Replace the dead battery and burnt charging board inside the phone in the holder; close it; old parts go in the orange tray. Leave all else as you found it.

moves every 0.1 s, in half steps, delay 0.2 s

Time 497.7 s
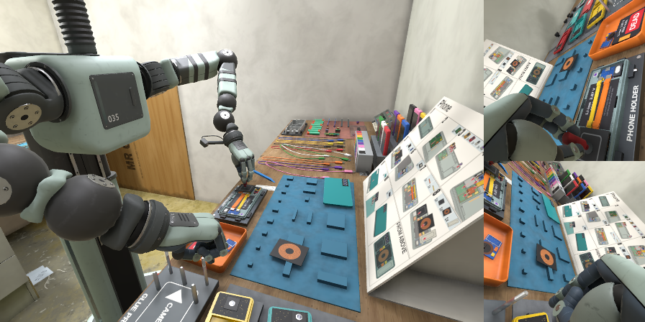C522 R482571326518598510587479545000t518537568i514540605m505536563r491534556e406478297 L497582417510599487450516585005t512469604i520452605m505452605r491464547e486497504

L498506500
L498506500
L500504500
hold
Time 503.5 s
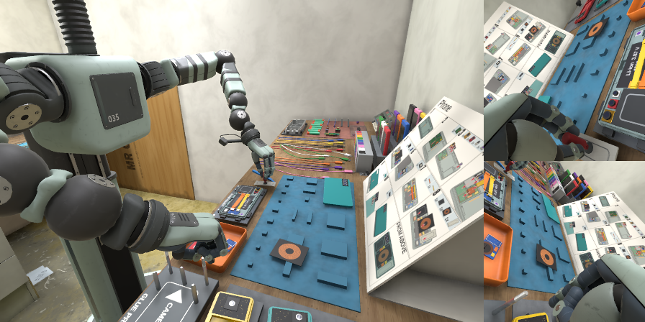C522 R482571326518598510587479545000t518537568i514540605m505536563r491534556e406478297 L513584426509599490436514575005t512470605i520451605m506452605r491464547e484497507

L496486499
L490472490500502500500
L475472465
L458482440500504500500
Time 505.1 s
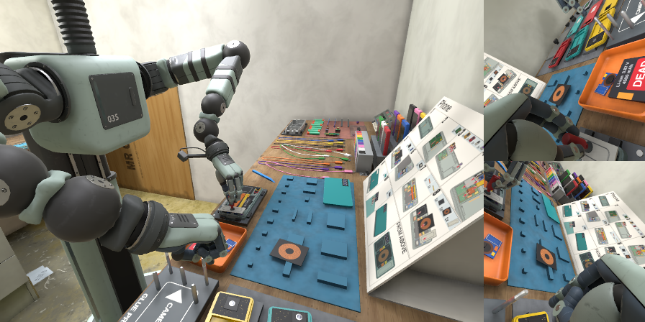C522 R482571326518598510587479545000t518537568i514540605m505536563r491534556e406478297 L488582388508599487442515580005t512470605i519451605m506452605r491464547e497494464

L504500499507500505500
L508502498514498507500
L506504499512498506500
L500504502
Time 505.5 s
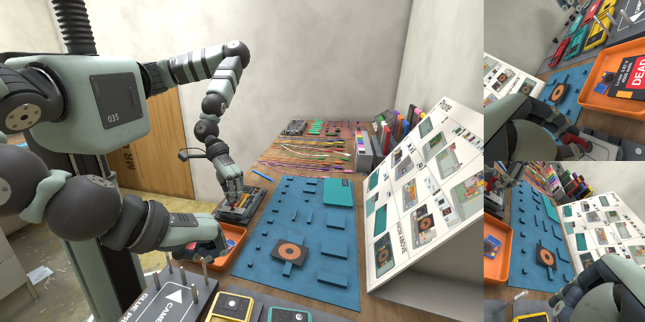C522 R482571326518598510587479545000t518537568i514540605m505536563r491534556e406478297 L489582388506599490441512580005t512470605i519451605m506452605r491464547e496492461

L499504504
L499504504
hold
hold
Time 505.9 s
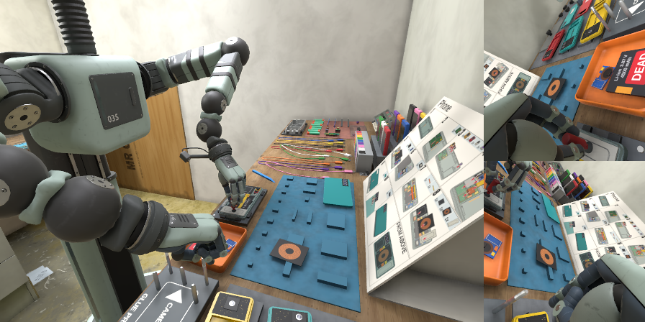C522 R482571326518598510587479545000t518537568i514540605m505536563r491534556e406478297 L490583388505600494441508580005t512470605i519451605m506452605r491464547e496492460

L502504498510500508500t502489496i499507497m500503499
L506504492520500514500t502487496i499508497m500504499
L508504490524500517500
L508504490525500519500
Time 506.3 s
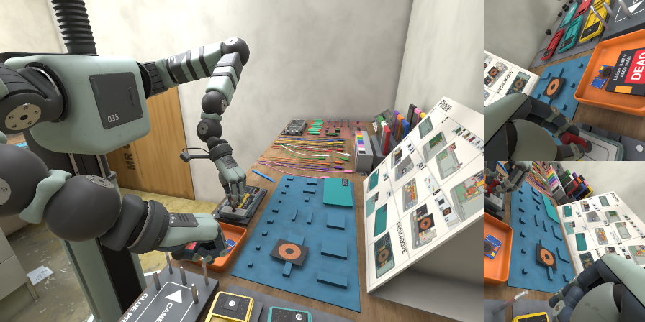C522 R482571326518598510587479545000t518537568i514540605m505536563r491534556e406478297 L490583388501600498440502580005t512470605i520452605m506452605r491464547e495490457

L508506490525500519500m500502499
L508506490527500518500
L508506490527500518500
L506504490522500517500
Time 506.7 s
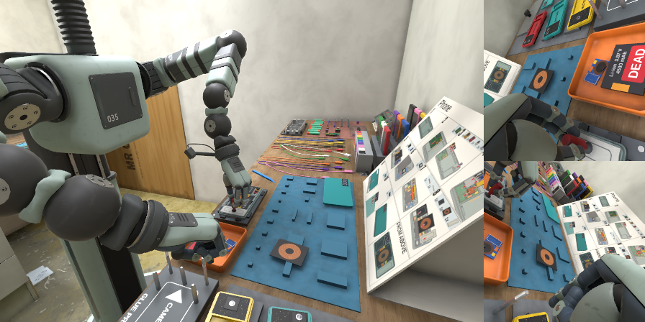C522 R482571326518598510587479545000t518537568i514540605m505536563r491534556e406478297 L491584386488598516441480579005t512471605i520453605m506453605r491464547e493487449

L503500495515500511500
L498498502
L497492507498500498500
L495486507493500495500t504491497i499504498
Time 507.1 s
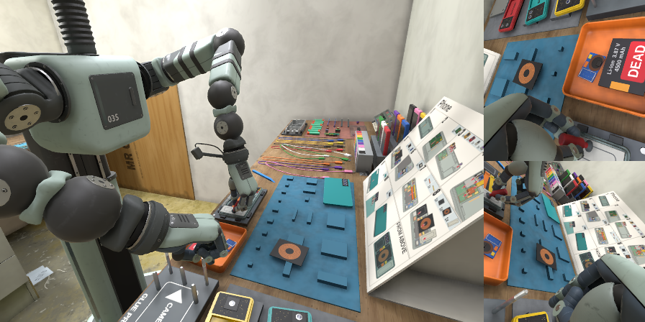C522 R482571325518598510587479545000t518537568i514540605m505536563r491534556e406478297 L493584384478593529444464575005t511470605i520453605m506452605r491464547e492487443

L495480507488500491500
L494478508485500487500
L494484508488500492500m499503499e505500523
hold
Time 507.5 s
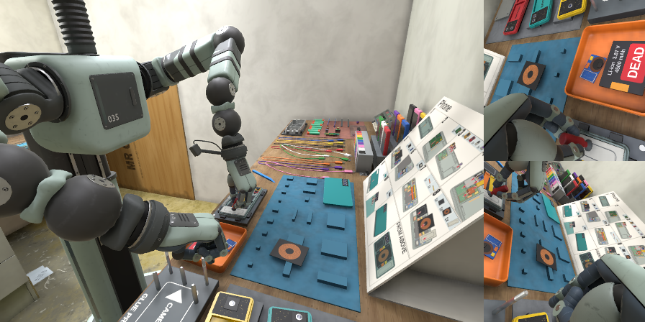C522 R482571326518598510587479545000t518537568i514540605m505536563r491534556e406478297 L492581385483596523443471577005t513469605i520451605m506452605r491464547e492484448

hold
L500500500
L500500498500500498500
L508498490497502497500t500492498i498506498
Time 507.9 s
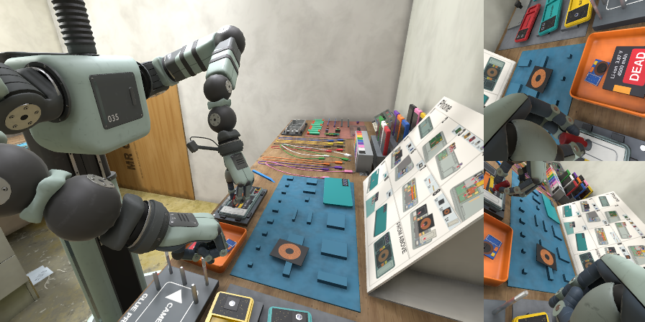C522 R482571326518598510587479545000t518537568i514540605m505536563r491534556e406478297 L492580385485597520442475578005t513469605i520451605m505452606r491464547e493485450

L519498477494502493500
L536498459491504490500
L548500442491508486500
L556498432488510484500
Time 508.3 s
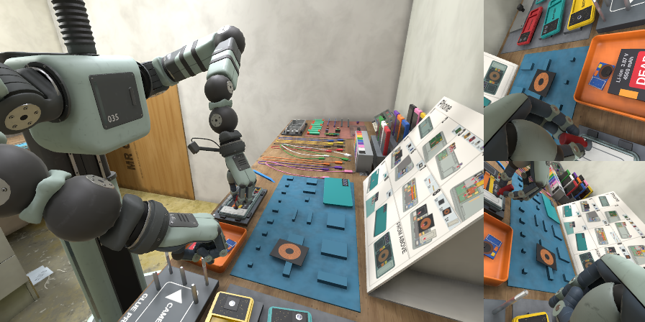C522 R482571326518598510587479545000t518537568i514540605m505536563r491534556e406478297 L495580382488598517442479579005t512470605i519451605m505452606r491464547e492486447

L558498429486510483500
L559498427485508481500
L560498429485508481500t501490497i499507498m500503499
L557498434486508483500t501489496m500504498
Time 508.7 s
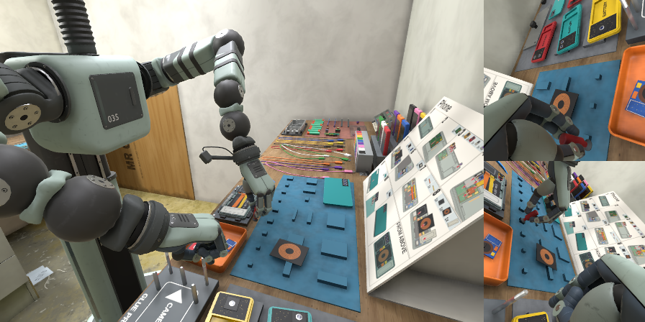C522 R482571325518598510587479545000t518537568i514540605m505536563r491534556e406478297 L507580366501600510446492584005t512470605i519451605m505452606r491464547e491490439

L548502442488508484500t501488496i499508497e492538467
L530510462491506490500m500505498e496538474
L513516485
L504512499t501492497i499506498m500503499
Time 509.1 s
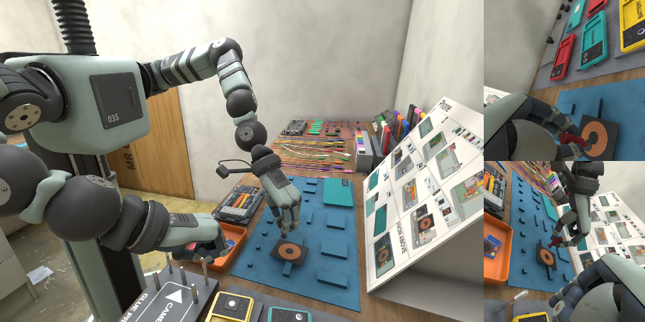C522 R482571325518598510587479545000t518537568i514540605m505536563r491534556e406478297 L519581352513599501451506587004t512469605i520452605m505452605r491464547e490497432

L498504502500500498500
hold
L498498502
hold
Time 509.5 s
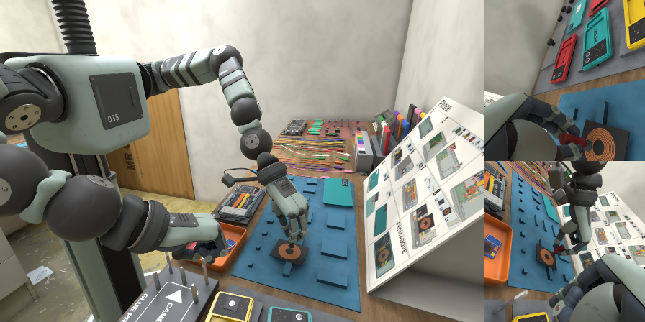C522 R482571326518598510587479545000t518537568i514540605m505536563r491534556e406478297 L520583351514599500452507587005t512470605i520452605m505452606r491464547e489498431

hold
L499498504
hold
L499498504
hold
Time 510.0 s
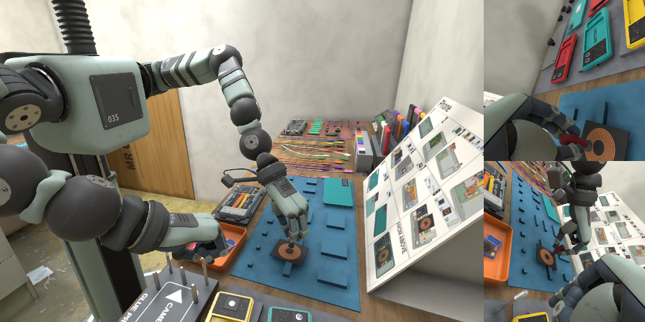C522 R482571326518598510587479545000t518537568i514540605m505536563r491534556e406478297 L520583351514599500452507587005t512470604i520452605m505452606r491464547e489498431

hold
hold
L495508503495500497500
L493516504493502495500
L493520504
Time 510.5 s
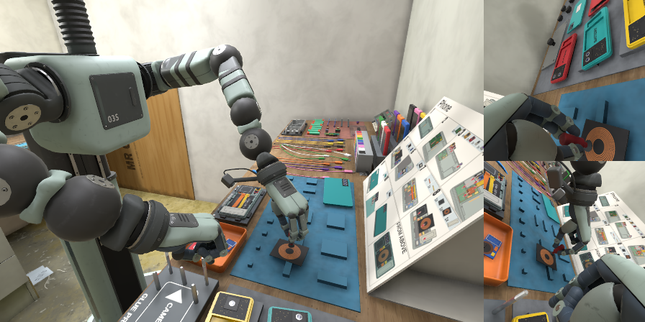C522 R482571325518598510587479545000t518537568i514540605m505536563r491534556e406478297 L520584351515599499452508587005t512470604i520452605m505452606r491464547e490499432

L497516503498500498500
L498510502
L498500502
L498492502
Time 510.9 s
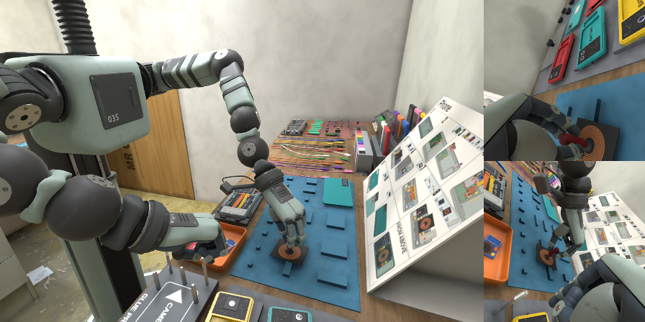C522 R482571326518598510587479545000t518537568i514540605m505536563r491534556e406478297 L520587351516599496452511587005t512470604i520452605m505452606r491464547e490501432

L498484502
L498476502
L498472502
hold
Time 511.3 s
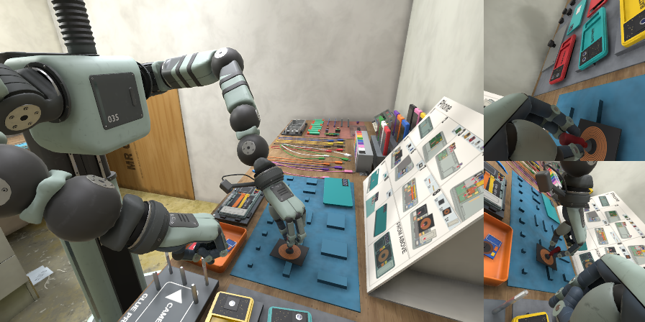C522 R482571325518598510587479545000t518537568i514540605m505536563r491534556e406478297 L520585351516599496453511587005t512470604i520452605m505452606r491464547e490499433

L498492502
hold
hold
L498510502
L498522502498500500500
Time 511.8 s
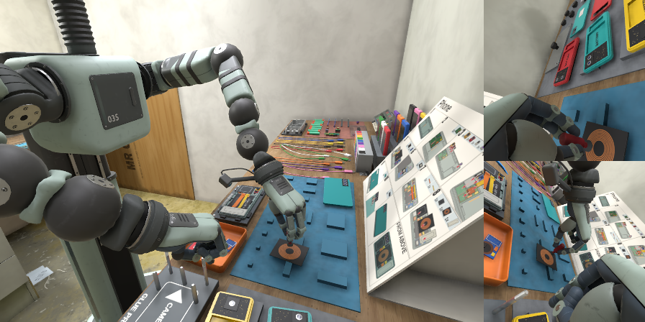C522 R482571326518598510587479545000t518537568i514540605m505536563r491534556e406478297 L520582351516599496452511587005t512470604i520452605m505452606r491464547e490498433

L498524502
L498518502
L498510502
L498500502
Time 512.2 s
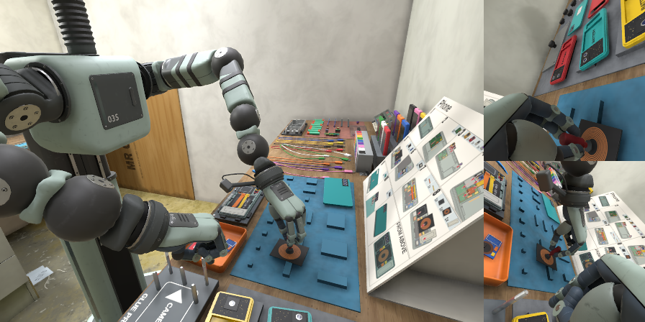C522 R482571326518598510587479545000t518537568i514540605m505536563r491534556e406478297 L520587351516599496452512587005t512470604i520452605m505452606r491464547e490501432

L498492502
L498482502
L498474502
L498472502
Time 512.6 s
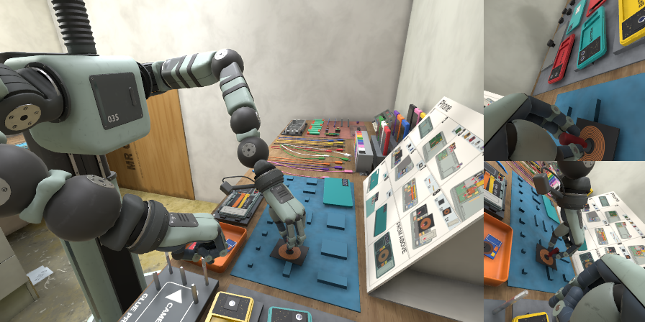C522 R482571326518598510587479545000t518537568i514540605m505536563r491534556e406478297 L520587351516599496453512587005t512470604i520452605m505452606r491464547e490500433

L498482502t502491498i498505498m500504498
L499492504
hold
hold
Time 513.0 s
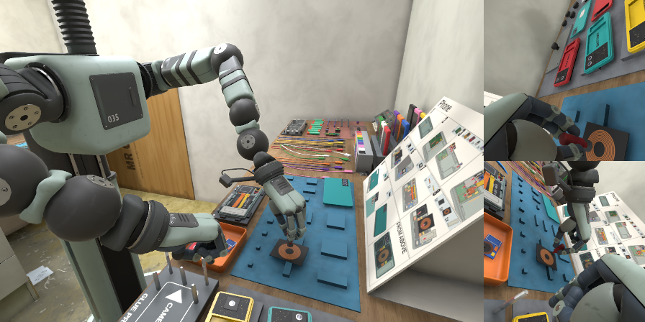C522 R482571326518598510587479545000t518537568i514540605m505536563r491534556e406478297 L520582351516599496452512587005t512470605i520452605m505452605r491464547e490497433

L498512502502500502500
L498522502503500503500
L498526500e500528492
L498520500e501524494
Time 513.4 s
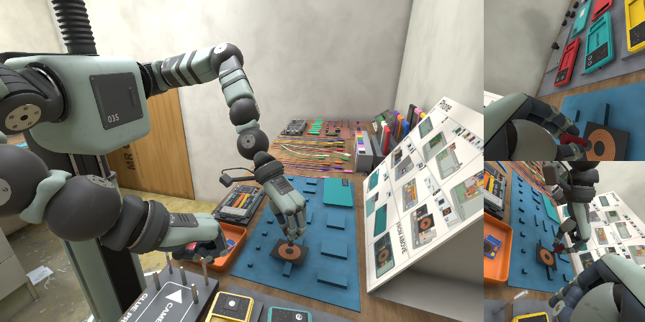C522 R482571326518598510587479545000t518537568i514540605m505536563r491534556e406478297 L520584352515599497452510587005t512470605i519452605m505452605r491464547e490499432

Le499512496
hold
L499494504
L499490504
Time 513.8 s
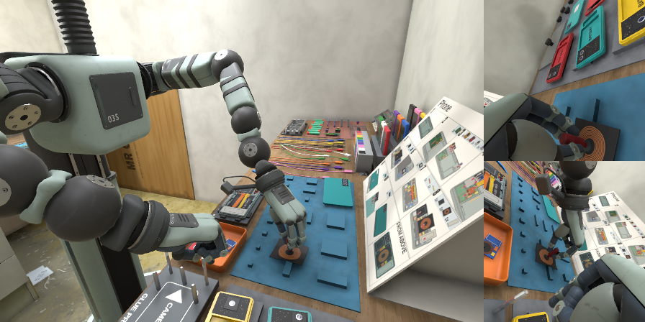C522 R482571326518598510587479545000t518537568i514540605m505536563r491534556e406478297 L520587351514599497452510587005t512470605i519452605m505452605r491464547e490501432

L498484502
L498482502
L498480502
L498478502
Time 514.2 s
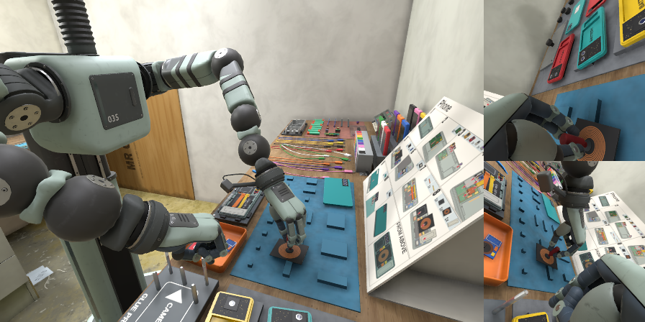C522 R482571326518598510587479545000t518537568i514540605m505536563r491534556e406478297 L520585351514599497452510587005t512470605i519452605m505452605r491464547e490499433

hold
L498494502
hold
hold
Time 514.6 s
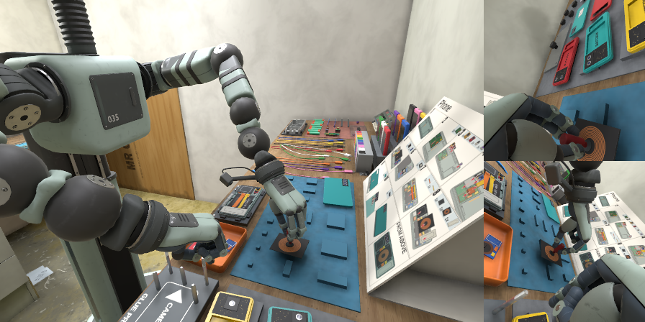C522 R482571326518598510587479545000t518537568i514540605m505536563r491534556e406478297 L520582351514599497452510587005t512470605i519452605m505452605r491464547e490497433

L495486507
L491476516500498500500
L479480544500496502500
L465490570501494504500e517478556
L459496589501494504500
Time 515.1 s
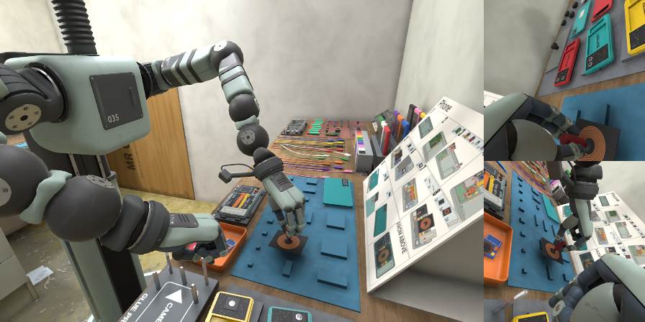C522 R482571325518598510587479545000t518537568i514540605m505536563r491534556e406478297 L519579353514599497451510587005t512470605i519452605m505452605r491464547e491494436

L456498594501494504500
L454498595501492504500
L452500595501492504500t500490497i499506498
L452500595501494504500m500503499
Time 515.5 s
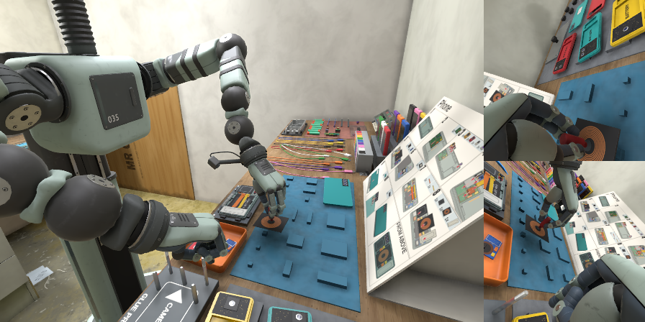C522 R482571326518598510587479545000t518537568i514540605m505536563r491534556e406478297 L510579372512599498447508585005t512470605i519452605m505452605r491464547e494488451

L454500595501494504500
L457502590501494504500t501491497i499505498e501496566
L463504578500494502500e499502560
L475512551500496502500e501508539
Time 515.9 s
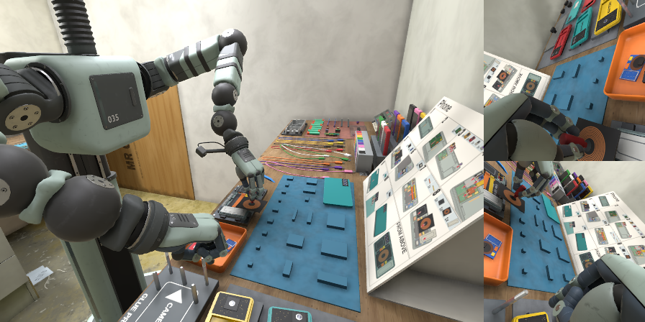C522 R482571326518598510587479545000t518537568i514540605m505536563r491534556e406478297 L500579391509600499443506582005t512470605i520452605m505452606r491464547e494485466

L487518525e504516516
L494514510e503512505
Le502506498
hold
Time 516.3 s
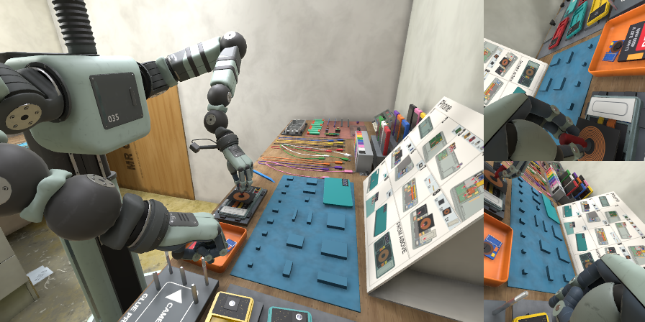C522 R482571326518598510587479545000t518537568i514540605m505536563r491534556e406478297 L495582401508600499441505580005t512470605i520452605m505452606r491464547e495488471

hold
L500502502500496502500
L500504502498492502500
L498506500
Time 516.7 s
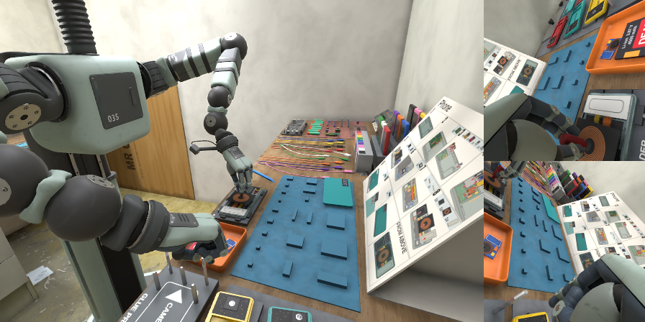C522 R482571326518598510587479545000t518537568i514540605m505536563r491534556e406478297 L495582401508600499441505580005t512470605i520452605m505452606r491464547e495487471

L496506501498498500500
L498506502
L498506502
hold
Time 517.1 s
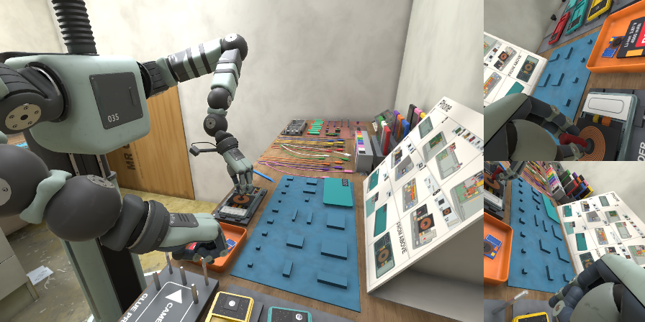C522 R482571326518598510587479545000t518537568i514540605m505536563r491534556e406478297 L495583401507600499438505578005t512470605i520452605m505452606r491464547e495489470

hold
hold
hold
L502502498510500508500
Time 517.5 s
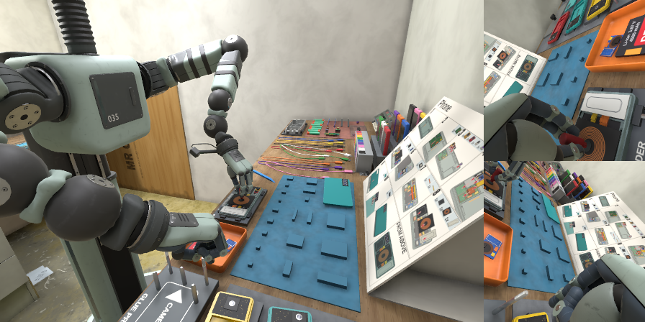C522 R482571326518598510587479545000t518537568i514540605m505536563r491534556e406478297 L495584401507600499438505578005t512470605i520452605m505452606r491464547e495489470

L506504492520500516500
L508504490525500519500
L508502490525500519500t502489496i499506498m500504498
L508504490523500519500t502486495
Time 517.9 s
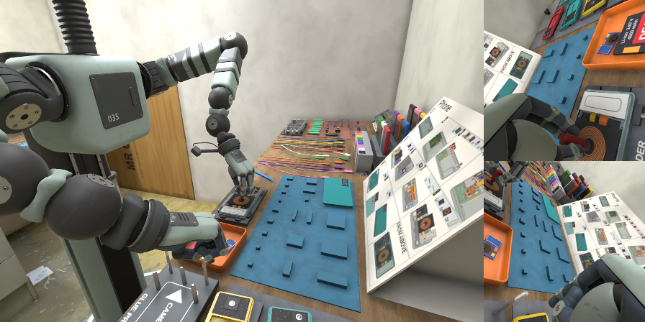C522 R482571326518598510587479545000t518537568i514540605m505536563r491534556e406478297 L496584400500600508438494578005t512470605i519452604m505453605r491464547e495485463

L508504490523500519500
L508504488525500519500e496504456
L506504490522500517500t502486496
L503502495515500511500
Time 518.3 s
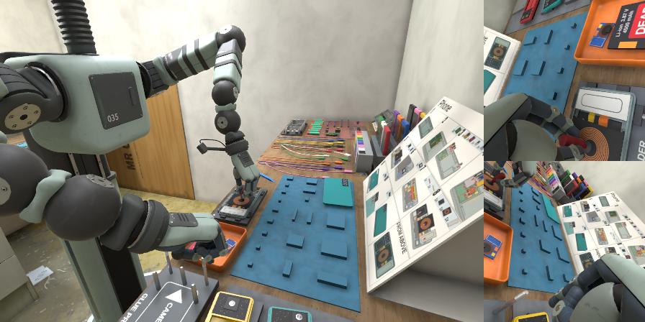C522 R482571326518598510587479545000t518537568i514540605m505536563r491534556e406478297 L497584398486596525440472575005t511470604i519453604m505453605r491464547e493484454

L500500500
L497494503498500498500
L495486505491500496500
L495480507486500491500t503490497
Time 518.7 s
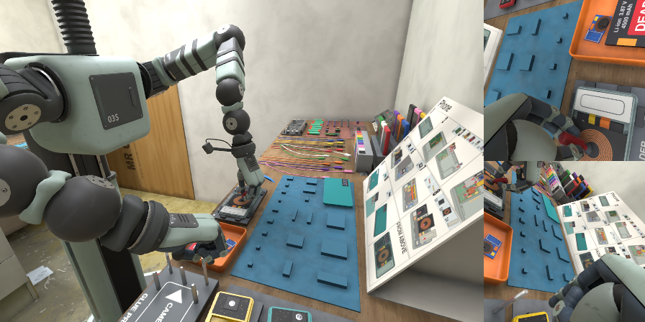C522 R482571325518598510587479545000t518537568i514540605m505536563r491534556e406478297 L498584397480592534442461572005t511470605i520452605m505452605r491464547e493484451

L494478510485500487500t503492497i499505498m500504498
L494484508490500490500
Lt502491497
Lm500503499
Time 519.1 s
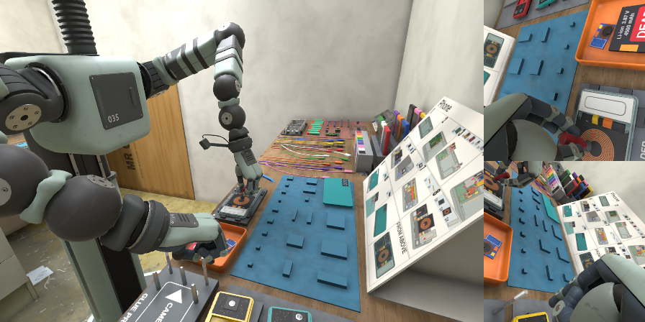C522 R482571326518598510587479545000t518537568i514540605m505536563r491534556e406478297 L497581398486596525440471575005t512470605i520452605m505452605r491464547e493481457

hold
hold
hold
R501500520 L512494506498500498500
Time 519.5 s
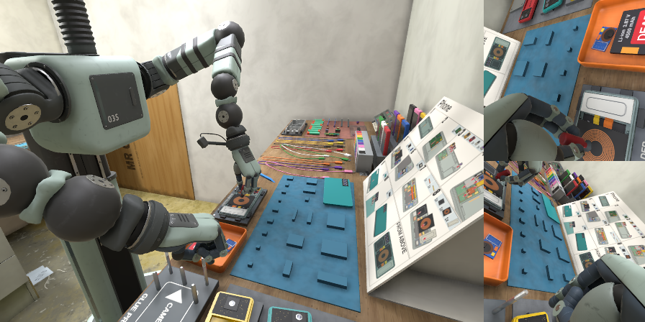C522 R482571325518598510587479545000t518537568i514540605m505536563r491534556e406478297 L497580398487596524440472575005t512470604i520452605m506452605r491464547e493481457

R505504540502500498500 L531490509495500497500
R511508565502498498500 L561490517492500494500
R515510585501498496500 L585494522490500492500
R518510598501498496500 L600498526490500490500
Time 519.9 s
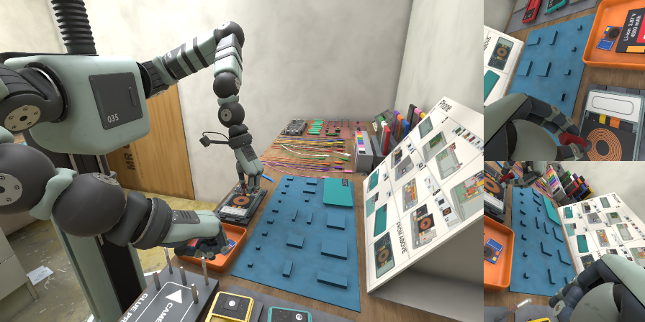C522 R483572331519598511587478544000t518537568i514540605m505536563r491534556e410478298 L501579399488597523440475576005t512470604i520452605m506452605r491464547e493481461

R518510605501498496500 L605498527489500488500
R516512607501496496500 L607498527487500487500e507528539
R516512605501496496500 L607498527487500487500e508534533
R518512605503496495500 L607498529487500489500
